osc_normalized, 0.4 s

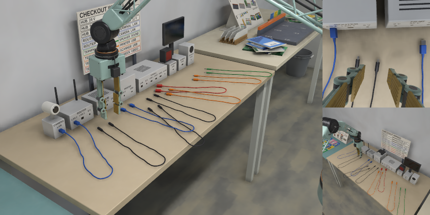R 933 297 875, 2 1 -100, -16 -99 -1, 54. Base. Camera -15 1186 1567, 54 -70 -47, -80 -61 -1

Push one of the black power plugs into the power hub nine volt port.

[-0.010, -0.011, -0.032, 0.006, -0.004, -0.006, 0.39, 0.000, 0.000, 0.000]
